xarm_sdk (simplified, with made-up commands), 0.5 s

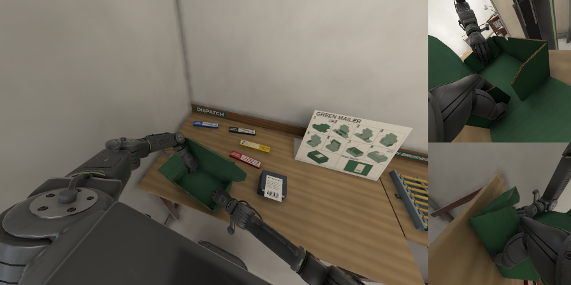R 358 96 20, 43 5 -90, 13 99 12, 29, tips 10 25 103, 17 67 105, 3 66 105, -11 62 102, -23 63 91. L 434 313 17, -8 0 -100, 26 97 -2, 0, tips 15 -34 104, 17 -44 106, 7 -42 104, -10 -38 100, -23 -39 92. Base. Head 24 49. Camera 118 29 731, 60 26 -76, 40 -92 0
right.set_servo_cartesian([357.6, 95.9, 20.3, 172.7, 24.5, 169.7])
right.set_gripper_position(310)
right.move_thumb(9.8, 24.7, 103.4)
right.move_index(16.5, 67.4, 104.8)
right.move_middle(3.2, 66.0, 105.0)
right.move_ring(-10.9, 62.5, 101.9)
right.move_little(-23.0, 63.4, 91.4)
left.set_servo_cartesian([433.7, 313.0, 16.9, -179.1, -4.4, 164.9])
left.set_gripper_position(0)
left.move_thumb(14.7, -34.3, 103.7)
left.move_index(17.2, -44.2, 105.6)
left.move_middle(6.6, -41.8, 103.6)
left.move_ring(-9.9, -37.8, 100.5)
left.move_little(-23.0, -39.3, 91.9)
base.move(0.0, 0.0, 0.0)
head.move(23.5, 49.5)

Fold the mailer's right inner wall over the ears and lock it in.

right.set_servo_cartesian([360.1, 91.0, 21.2, 173.8, 18.5, 171.1])
right.set_gripper_position(110)
right.move_thumb(16.7, 59.9, 85.2)
right.move_index(16.5, 45.4, 99.8)
right.move_middle(4.1, 55.9, 101.9)
right.move_ring(-9.9, 58.0, 101.4)
right.move_little(-23.1, 63.3, 91.4)
left.set_servo_cartesian([430.5, 313.5, 8.0, -179.0, -6.2, 164.9])
left.move_thumb(18.8, -70.0, 80.3)
left.move_index(15.8, -22.0, 93.5)
left.move_middle(4.3, -32.8, 98.5)
left.move_ring(-9.3, -36.3, 100.2)
left.move_little(-23.1, -39.4, 91.9)
base.move(-0.1, 0.0, 0.0)
